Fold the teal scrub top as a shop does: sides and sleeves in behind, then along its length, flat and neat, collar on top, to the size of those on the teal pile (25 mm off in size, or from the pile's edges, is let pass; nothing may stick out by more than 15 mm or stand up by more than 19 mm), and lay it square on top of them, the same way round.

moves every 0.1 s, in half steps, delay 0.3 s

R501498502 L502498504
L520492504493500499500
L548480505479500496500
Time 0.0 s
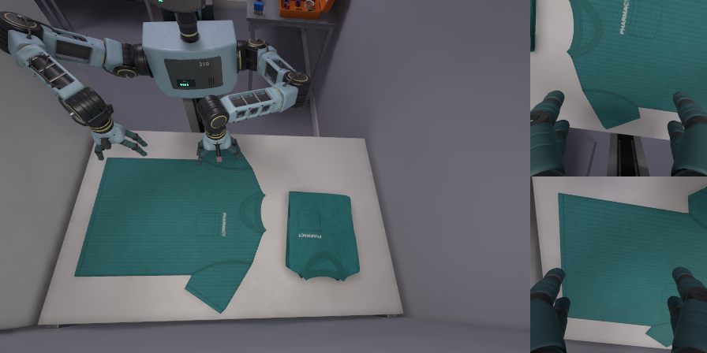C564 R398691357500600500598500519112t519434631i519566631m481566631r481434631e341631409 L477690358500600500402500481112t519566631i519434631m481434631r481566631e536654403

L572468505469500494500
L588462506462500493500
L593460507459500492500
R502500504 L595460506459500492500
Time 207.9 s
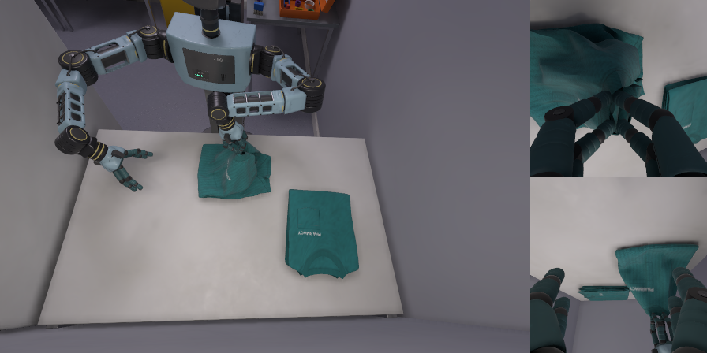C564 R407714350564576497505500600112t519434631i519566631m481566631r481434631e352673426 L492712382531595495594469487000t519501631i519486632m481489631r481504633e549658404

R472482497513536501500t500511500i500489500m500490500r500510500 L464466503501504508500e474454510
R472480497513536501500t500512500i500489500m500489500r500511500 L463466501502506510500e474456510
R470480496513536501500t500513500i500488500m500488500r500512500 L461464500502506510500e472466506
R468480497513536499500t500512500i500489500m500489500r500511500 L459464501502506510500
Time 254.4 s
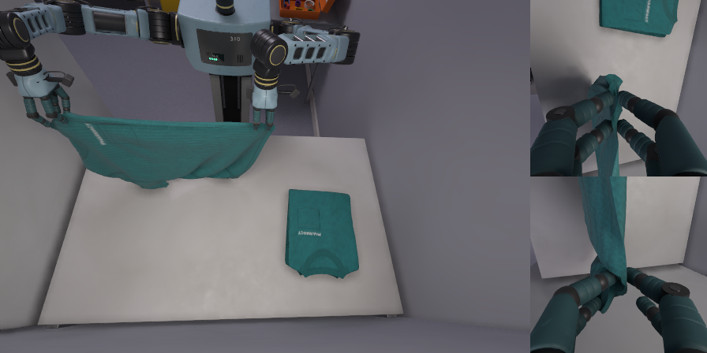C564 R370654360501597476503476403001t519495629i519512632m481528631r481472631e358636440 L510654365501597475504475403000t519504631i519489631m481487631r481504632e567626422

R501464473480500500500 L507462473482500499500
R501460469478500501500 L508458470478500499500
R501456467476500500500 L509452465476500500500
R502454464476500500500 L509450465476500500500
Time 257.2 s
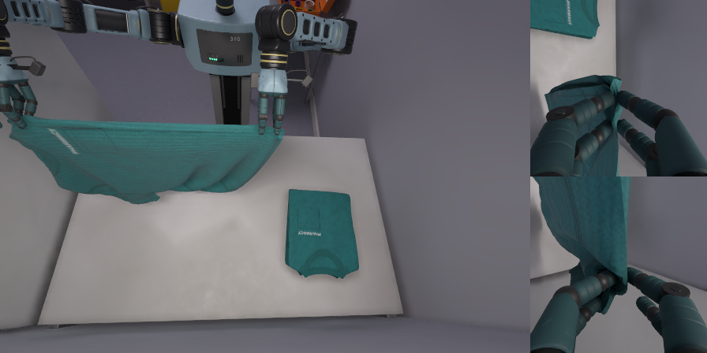C564 R369629337503576436503436424000t519495629i519512632m481528631r481472631e362631436 L513627343502576436503436424000t519504631i519489631m481487631r481504632e562620424

hold
hold
hold
hold
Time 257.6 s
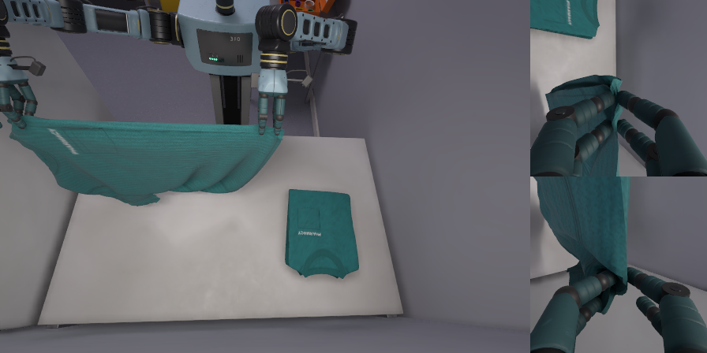C564 R369629337503576436503436424000t519495629i519512632m481528631r481472631e362631436 L513627343502576436503436424000t519504631i519489631m481487631r481504632e562620424

hold
hold
R502500479489500500500e503498497 L503502483494500501500
R503500457480500500500 L505504463487500499500
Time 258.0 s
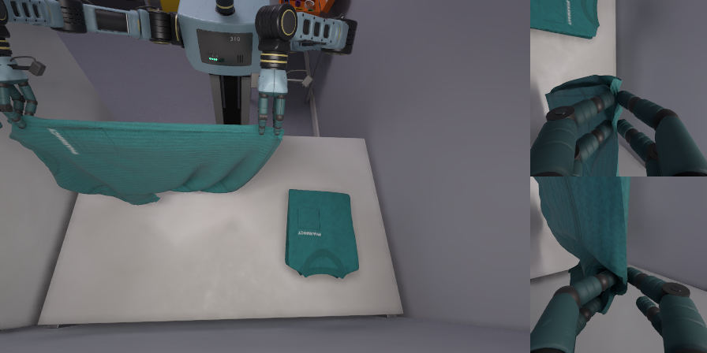C564 R369629337503576436503436424000t519495629i519512632m481528631r481472631e362631436 L513627343502576436503436424000t519504631i519489631m481487631r481504632e562620424

R503500437476500500500 L506510445482500499500
R504502430476500500500 L505514438480500500500
R504504435478500499500 L505520438482500499500
R503504444480502500500 L507524442482500499500
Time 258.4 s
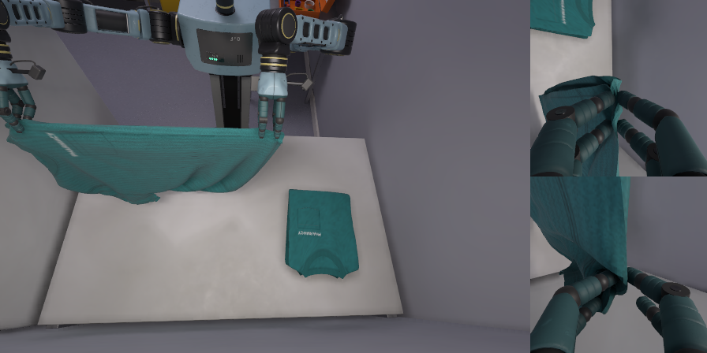C564 R369629332503571430503430429000t519495629i519512632m481528631r481472631e363632435 L513627338502573432503432427000t519504631i519489631m481487631r481504632e561621423

R504504459485502500500 L507530451487500499500
R503510472 L505536463489500500500
R502530490500500500500 L506548473496500500500
R502552504511500500500 L505560482502500499500
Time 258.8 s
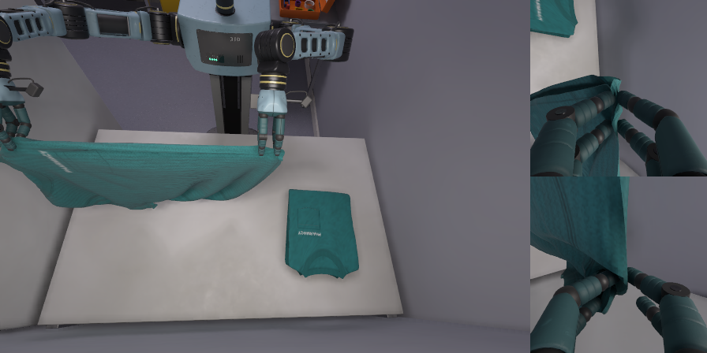C564 R370630321503564423503423436000t519495629i519512632m481528631r481472631e365633431 L513631328503567425502425433000t519504631i519489631m481488631r481504632e561624421

R501566517518500501500 L504572489509500500500
R500568529520500500500e487512510 L503578497513500501500
R500566544521500502500 L504578509518500501500e505520491
R498564560522500501500 L504576524520500500500e509516496
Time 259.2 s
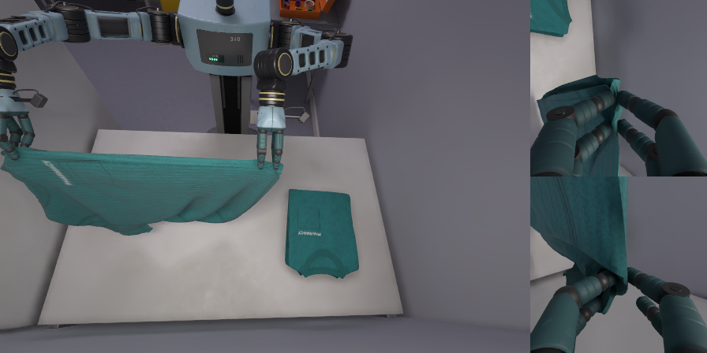C564 R370637320503566425503425434000t519495629i519512632m481528631r481472631e364635430 L513640323503566425502425434000t519504631i519489631m481488631r481504632e561628419

R500562572522500501500 L503572545522500501500
R500562579522500501500 L502570563522500501500
R499564581522500501500 L501570576525500502500
R498566580524500500500 L502570582527500501500
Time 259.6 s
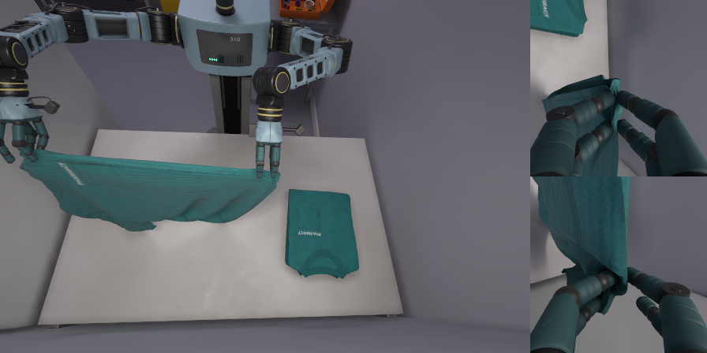C564 R370648327503574433503432426000t519495629i519512632m481528631r481472631e360638435 L513652326502574432502432427000t519504631i519489631m481487631r481504632e563631418

R499566577524500500500 L503570584527500501500
R499568577524500500500 L502570582526500499500
R499570577524500500500 L503572580526500499500
R498570580524500500500 L503574580526500499500
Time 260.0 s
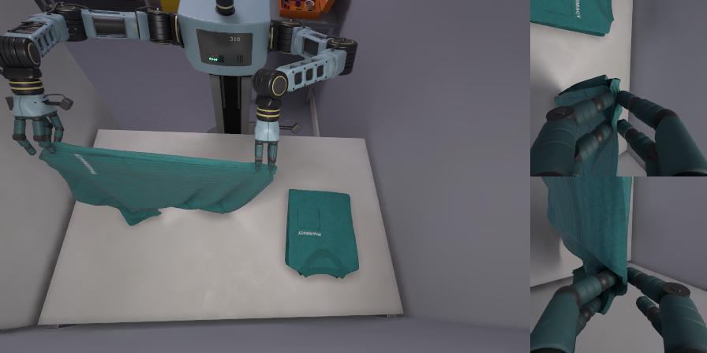C564 R369658340502581442504442419000t519495629i519512632m481528631r481472631e354643442 L513663338501582442503442418000t519504631i519489631m481487631r481504632e568633420

R498572580524500500500 L503574580526500499500
R498572580524500500500 L501574581525500502500
R498572580524500500500 L501574581525500502500
R500572579524500500500 L501574581524500500500e519516509
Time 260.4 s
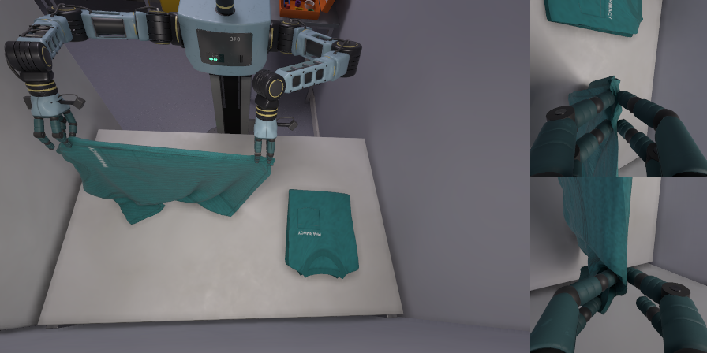C564 R369670352502588452504452412000t519495629i519512632m481528631r481472631e351648449 L512675350502588453503453412000t519504631i519489631m481487631r481504632e573636422

R501572581524500500500 L503574580524500500500
R501572581522500501500 L501574581524500500500
R498572580522500501500 L501576581524500500500
R498574580522500501500 L501574581522500501500
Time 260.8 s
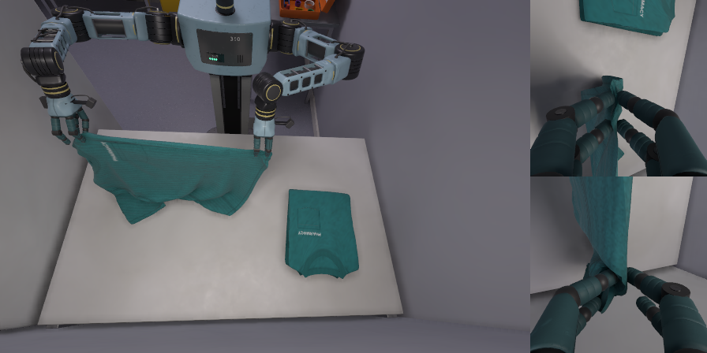C564 R368682364501593463504463407000t519495629i519512632m481528631r481472631e348654455 L512686363501593464503464407000t519504631i519489631m481487631r481504632e576639423

R498572580522500501500 L503574580522500501500
R500572579522500499500 L502574578522500499500
R499572577522500499500 L502574578522500499500
R499572577522500499500e502532543 L501574576520500500500
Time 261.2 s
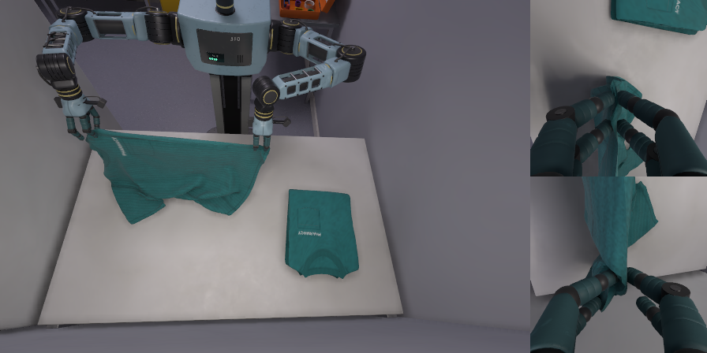C564 R368694376501596474504474404000t519495629i519512632m481528631r481472631e347659463 L512698375500597476503476403000t519504631i519489631m481487631r481504632e579643424

R500572574520500500500 L501574576520500500500
R500570572518500501500 L500572574518500501500
R501570570518500501500 L502570574518498501500
R500570568518500501500 L501570572518500501500e504526500
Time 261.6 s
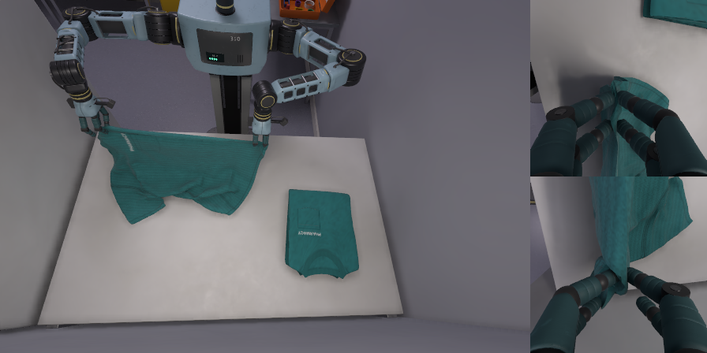C564 R367706388501599484504484401000t519495629i519512632m481528631r481472631e347664470 L511710387500599486503486401000t519504631i519489631m481487631r481504632e581648425

R499570566516500502500 L501568570516500502500e504522500
R501568565515500500500e507516536 L501568570515500500500
R500566564515500500500e507516536 L502564567513500501500
R501566561513500501500 L501564565513500501500
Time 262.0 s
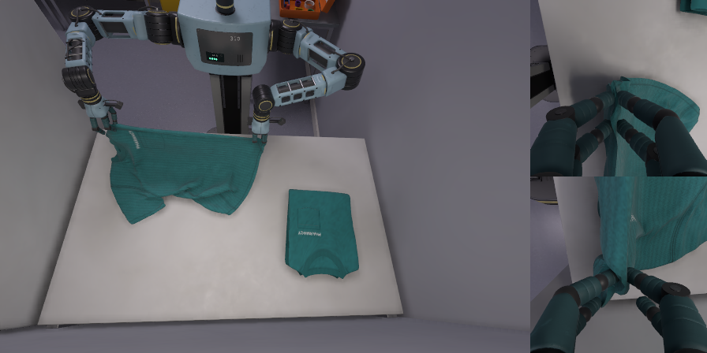C564 R367717399500600493504493400000t519495629i519512632m481528631r481472631e348667477 L511722398500600495503495400000t519504631i519489631m481487631r481504632e582652425

R501564556512500501500 L502560563512500501500
R499562551512500501500 L501560561511500500500
R500562548509500500500 L502558558509500500500
R500560544509500500500 L501556556509500500500
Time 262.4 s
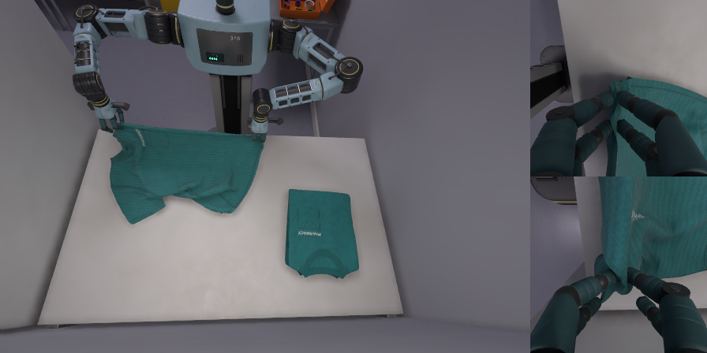C564 R367728408500600500504500400000t519495629i519512632m481528631r481472631e349670483 L510732408500600501503501400000t519504631i519488631m481487631r481504632e582656425

R500558539506500499500 L502552554
R500554535506500499500 L501552550506500499500
R500552530504500500500 L501548546504500500500
R501550526e496482495 L502546543504500500500e492522497
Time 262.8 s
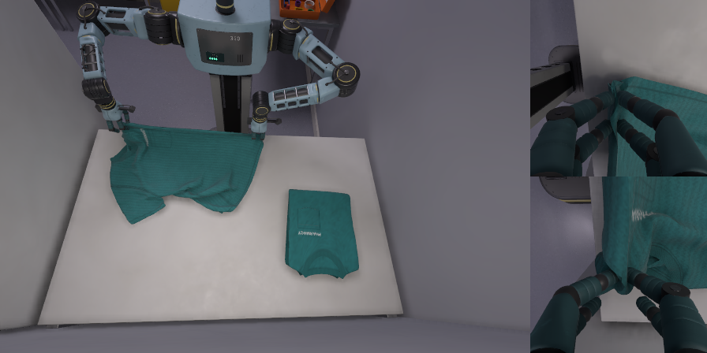C564 R366738415500600505504505400000t519495629i519512632m481528631r481472631e350669486 L510741416500600506503506400000t519504631i519488631m481487631r481504632e582661425

R500548524503500501500e493476490 L502544539e492520497
R500544520 L502540534
R500530515 L502528525
hold
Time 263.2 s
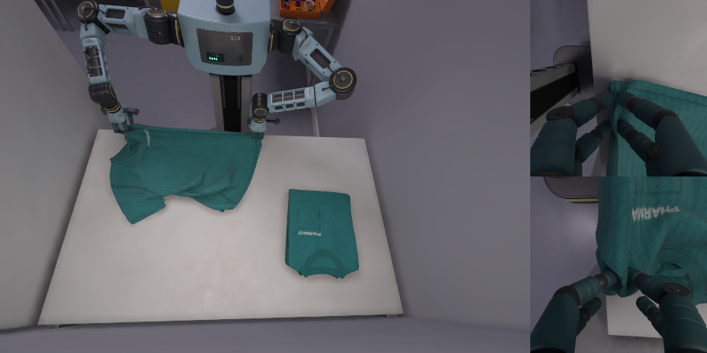C564 R366747420500600508504508400000t519495629i519512632m481528631r481472631e349667486 L510749423500600507503507400000t519504631i519488631m481487631r481504632e581665424

hold
hold
hold
L502500505502500499500
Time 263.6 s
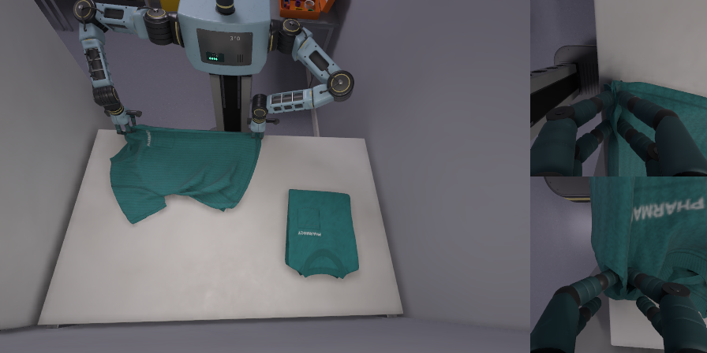C564 R366751421500600508504508400000t519495629i519512632m481528631r481472631e349666485 L510752425500600508503508400000t519504631i519488631m481487631r481504632e580667424

hold
hold
hold
R501510497497500499500e497492493 L502512499496500502500
R500520496494500501500e495486485 L502522495494500501500
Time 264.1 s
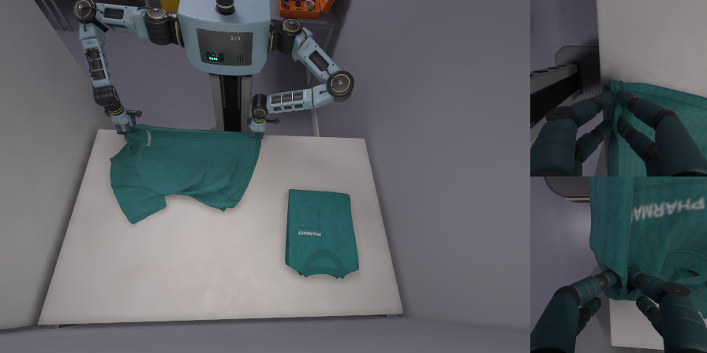C564 R366751421500600508504508400000t519495629i519512632m481528631r481472631e349666485 L510752426500600508503508400000t519504631i519488631m481487631r481504632e580667424

R500520496494500501500 L502522495494500501500
hold
hold
hold
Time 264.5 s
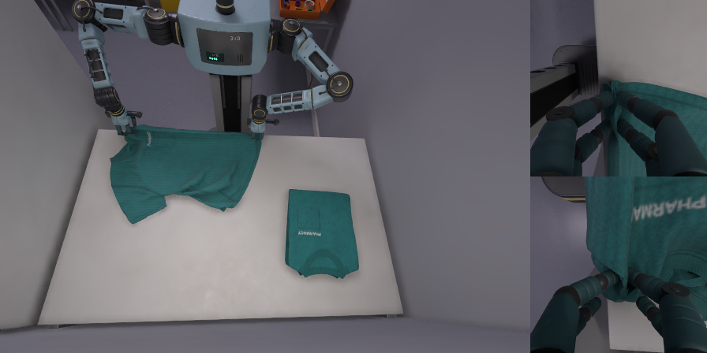C564 R366753421500600506504506400000t519495629i519512632m481528631r481472631e348664484 L510755425500600506503506400000t519504631i519488631m481487631r481504632e580668423

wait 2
Rt500487501i500512499m500496500r500504500 Lt499473482i500539472m500540472r500461467
Rt500468501i500523498m500502500r500498500 Lt500487491i500525485m500526485r500477483
Rt499464501i500525498 Lt500511499i500499498m500500497r500507497
Rt500480500i500515499 Lt500524500i500482500m500484500r500525499
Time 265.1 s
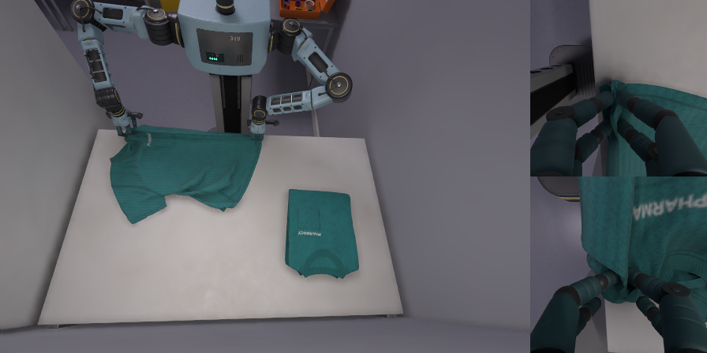C564 R366754421500600505504505400001t519495629i519512632m481528631r481472631e348664483 L510755425500600505503505400000t519504631i519488631m481487631r481504632e580669423

Rt500498500i500503500 Lt499527500i500478501m500480500r500528499
Rt500506501i500497501 Lm500481501r500524500
Lt500507500i500491500m500491500r500511500
Lr500503500
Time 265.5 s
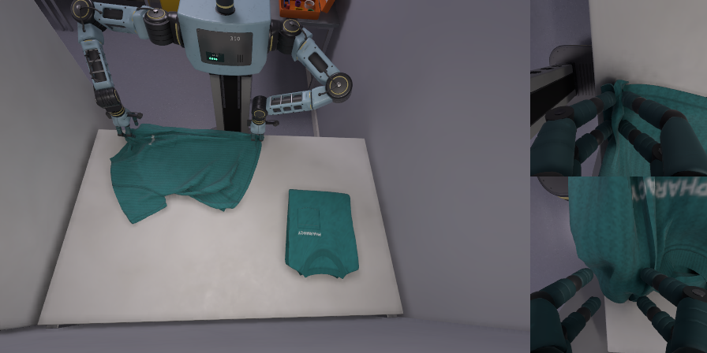C564 R366754421500600505504505400054t519463630i519534630m481530631r481471631e348664483 L510755425500600505503505400019t519518631i519483630m481482630r481515631e580669423

Rt500501500
Rt500501500 Lm500501500r500499500
hold
hold
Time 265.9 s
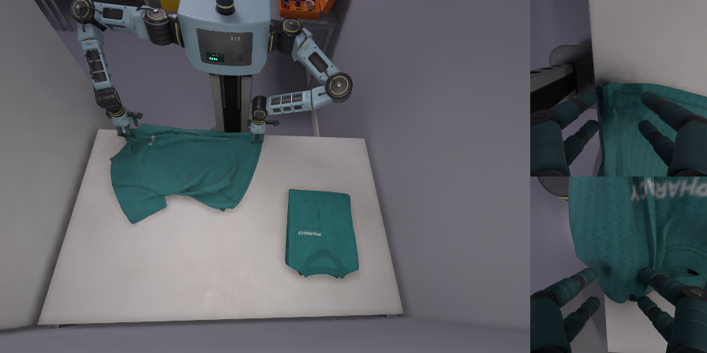C564 R366754420500600505504505400044t518470631i519530631m481530631r481470631e348664483 L510755424500600505503505400045t519531631i519470631m481470631r481531631e580669423

R501482502497500499500 L503484503497500499500
R501466502496500500500 L502468504496500500500
R501450502496500500500 L502450504494500501500
R503440501494500501500 L502440504494500501500
R502436499493500499500 L502436504493500499500
R503436497495500498500e510506533 L502436499
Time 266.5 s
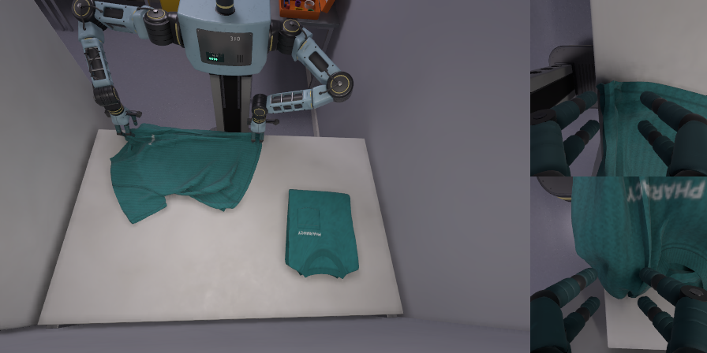C564 R366750420500600503504503400044t518470631i519530631m481530631r481470631e349664487 L510751425500600503503503400045t519531631i519470631m481470631r481530631e581667424

R503436492496500495500 L500436496497500497500
R505436487499500492500 L497436488498500495500
R507436477500500491500 L494434481499500494500
R508436468500500491500 L491434471501500493500e482458484
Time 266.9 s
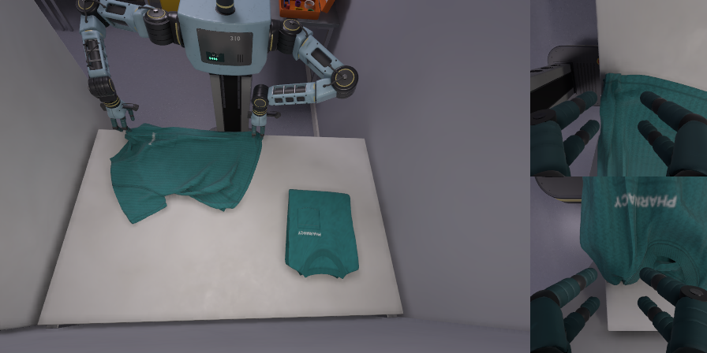C564 R366740420501600500504500400044t518470631i519530631m481530631r481470631e351664492 L510741424500600500504500400045t519531631i519470631m481470631r481530631e583662425

R512436458500500489500e489504466 L488434459501500493500
R515438450500500489500 L484436450501500493500
R517440440500500489500 L482440440499500494500
R520442432500500491500 L479442433499500494500
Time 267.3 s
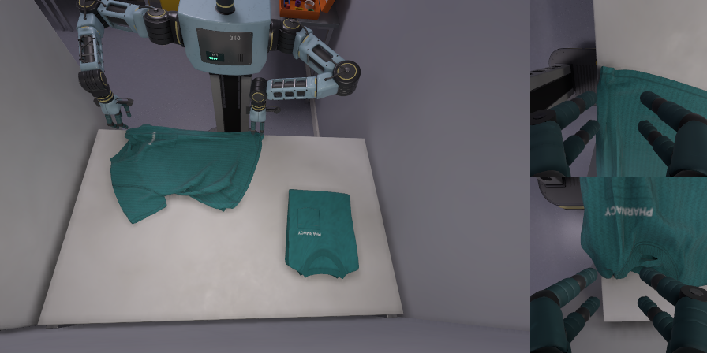C564 R367729415506600500504500400044t519470631i519530631m481530631r481470631e350664489 L509730420504600500504500400045t519530631i519469631m481470631r481530631e581656423

R523446424500500491500 L477446425499500494500
R525450419500500489500 L477450418499500494500
R523458415500500489500 L475456415499500494500
R525462414500500491500 L474462413499500494500e455480472
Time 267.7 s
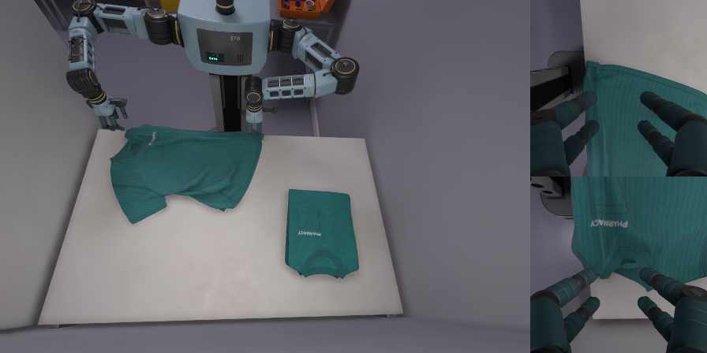C564 R370720404512599500504500400044t519470631i519530631m481530631r481470631e347663479 L506721409508600500504500400045t519530631i519469631m481470631r481530631e576651419

R526468416499500492500 L475468415e451480474
R525474419499500492500 L477472418498500496500
R522478427 L480478426498500496500
R520482436498500495500 L481482434
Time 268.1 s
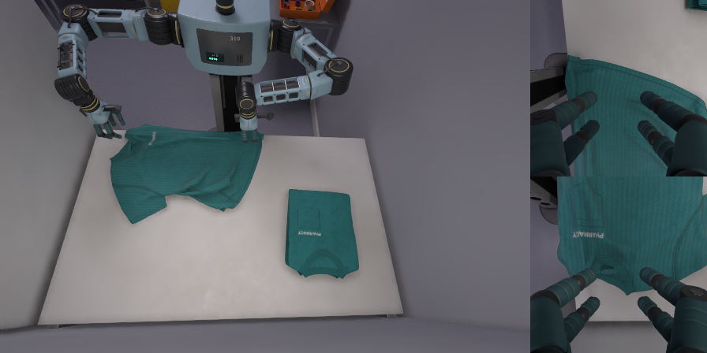C564 R374714390517598501504501400044t519470631i519530631m481530631r481470631e347660464 L501714395512599501504501400045t519530631i519470631m481470631r481530631e568648415

R515488456 L487488456
L495494478497500499500
hold
hold
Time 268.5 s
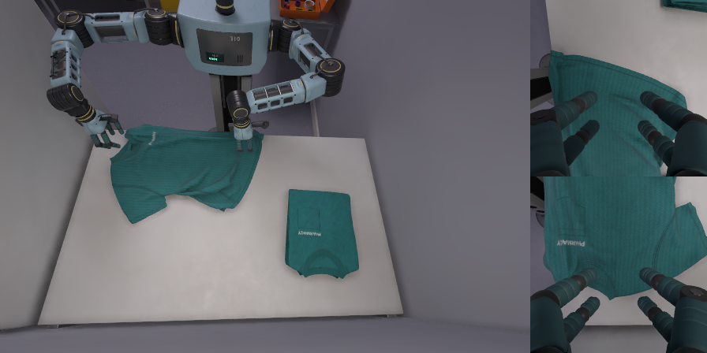C564 R377711379521598501504500400044t519470631i519530631m481530631r481470631e349657453 L498711383513599501504501400045t519530631i519470631m481470631r481530631e561647411

hold
hold
R493510499501500502500 L495506485501506502500t500498500i500503500m500503500r500497500
R484520494500502504500 L490512467502510504500t500492499i500512498m500512498r500488498
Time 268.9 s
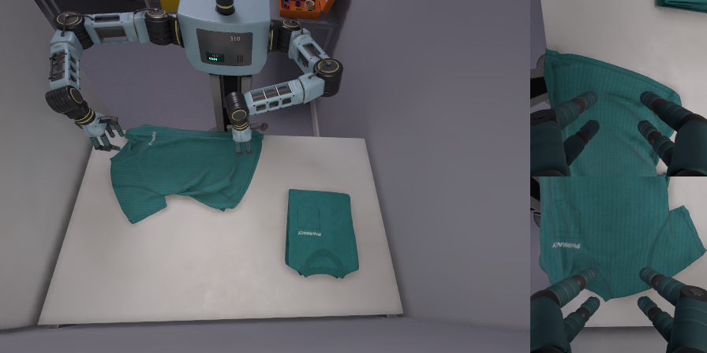C564 R378711377521598500504499400044t518470631i519530631m481530631r481470631e349657452 L498711382514599500504500400045t519530631i519470631m481470631r481530631e561647411

R476530491501502506500 L484520450500514504500t500497500i500505500m500505500r500495500
R473538488500504509500 L483526442500518504500t500491498i500514497m500514497r500486497
R470544487500504511500 L480534436501522506500t500502500i500496501m500495501r500504501
R470550487499504513500 L479538433501524506500
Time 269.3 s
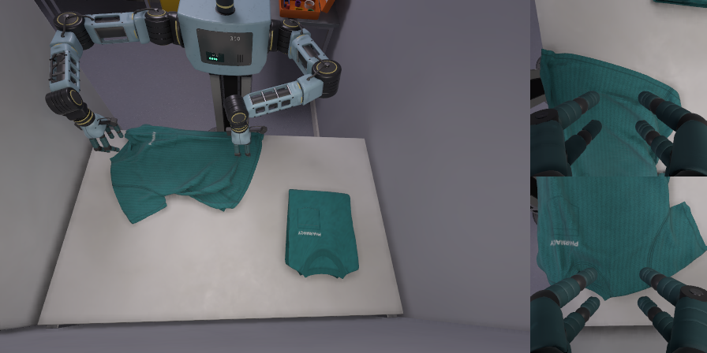C564 R376714376520598500503500400044t518470631i519530631m481530631r481470631e349657451 L496712378513599501499501400033t519525631i519476630m481477630r481524630e558648410

R468554488499504513500 L479546433500526509500
R470560487499504513500 L481552432500526509500m500496501
R473562488499504513500 L482556436500528509500
R475564489499504513500 L483560437500528509500
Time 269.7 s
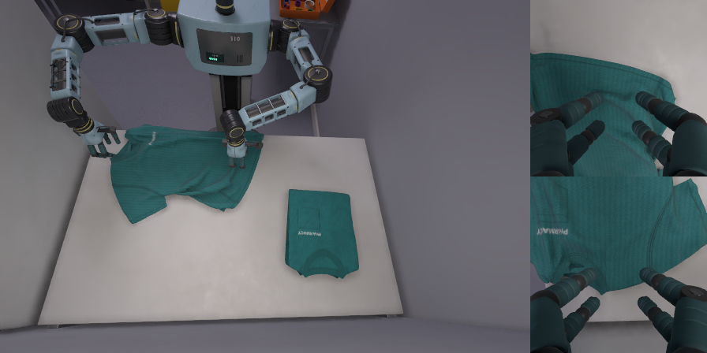C564 R370722374513599500501500400044t518470631i519530631m481530631r481470631e350658449 L493719367509600501487502401037t519527630i519474631m481474631r481526631e552653407

R479564492499504513500e508504474 L485564443500528509500
R483564492499504513500e508504474 L488566448500528509500
R487564495499504512500e510504474 L491564456498526510500
R491562495498502510500 L496564462497524508500
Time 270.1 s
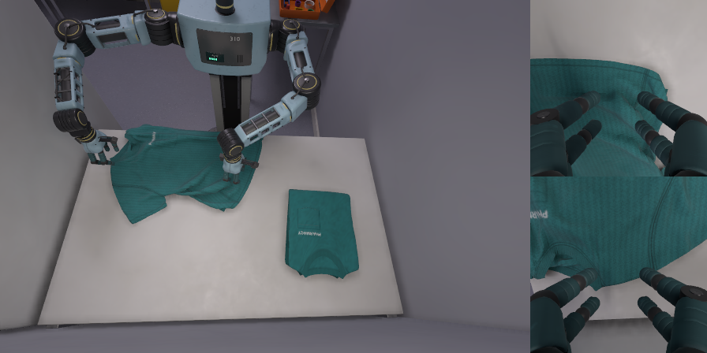C564 R366732372506600500499501400044t518470631i519530631m481530631r481470631e351659446 L489728356505600501471502404039t519527631i519473631m481472631r481527631e544659405

R495558498 L497562469498516505500
R497554499 L498562475
R497548499 L498558481
R498542501 L501552487
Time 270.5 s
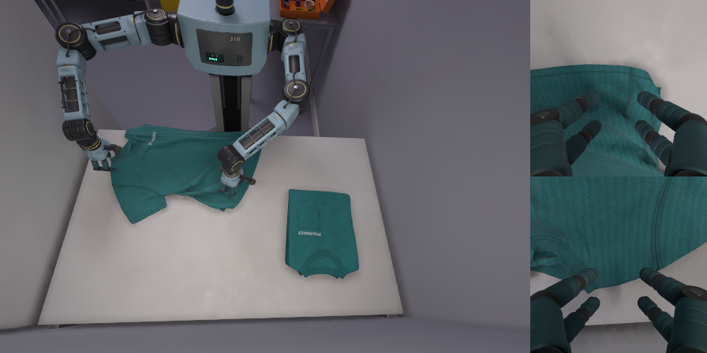C564 R363743370501600500497500400044t519470631i519530631m481530631r481470631e352661442 L488739349501600501459501409039t519527631i519473631m481472631r481527631e538666405

L501536493
R503512501
hold
hold
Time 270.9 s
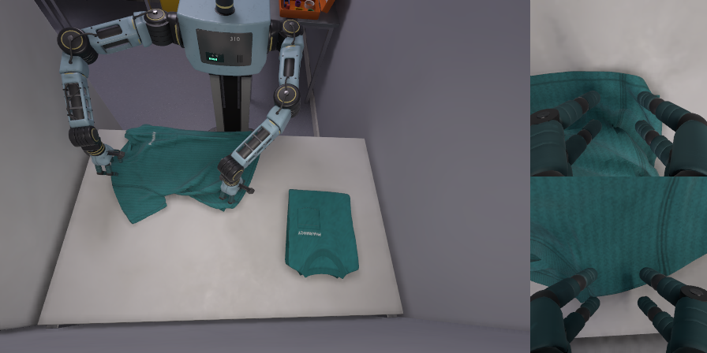C564 R363750370501600500497500400044t519470631i519530631m481530631r481470631e353662439 L487748346500600501458501409039t519527631i519473631m481472631r481527631e532672406

hold
hold
hold
R502498504
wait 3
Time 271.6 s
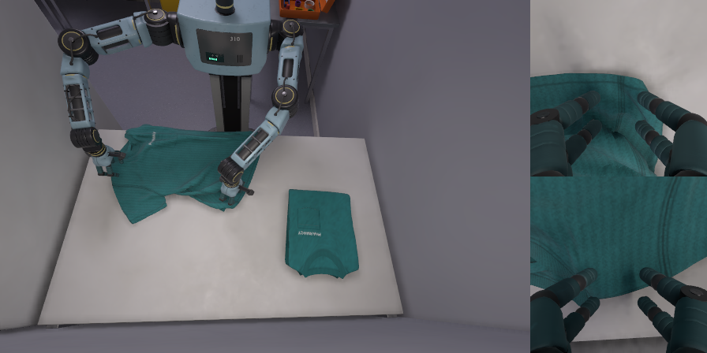C564 R363751370500600500497500400044t518470631i519530631m481530631r481470631e354663439 L487748346500600500458500409039t519527631i519473631m481472631r481527631e531672406

R502508499500502500500 L503510503
R502518499500504500500 L503522501
R503530497 L503536501500498500500
R503534497500504500500 L502544499
R503536497500504500500 L502544499
R504532498498504501500 L502540499
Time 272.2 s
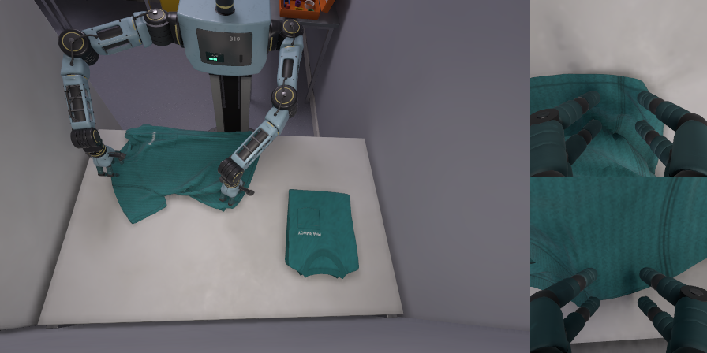C564 R363753370501600500496500400044t518470631i519530631m481530631r481470631e354663438 L487751346500600500458500409039t519527631i519473631m481472631r481527631e530674406

R502522499 L503526501498498501500
R503510501
hold
hold
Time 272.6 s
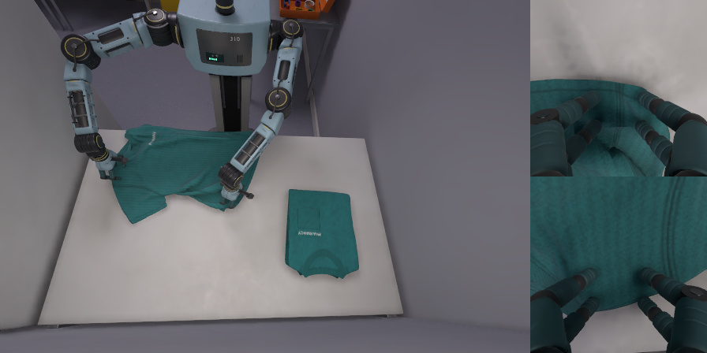C564 R363759369501600500494500400044t519470631i519530631m481530631r481470631e356665436 L487758345500600500459500409039t519527631i519473631m481472631r481527631e525678408

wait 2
R501500502 L502500504
R503502501t500499500
L502500504
L502500504
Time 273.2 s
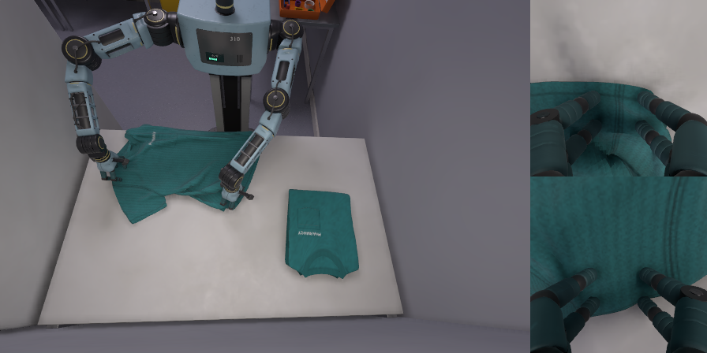C564 R363760369500600499494499400044t519470631i519530631m481530631r481470631e356666435 L487759345500600500459500409039t519527631i519473631m481472631r481527631e525678408

Ri500501500r500499500
hold
hold
R502502504
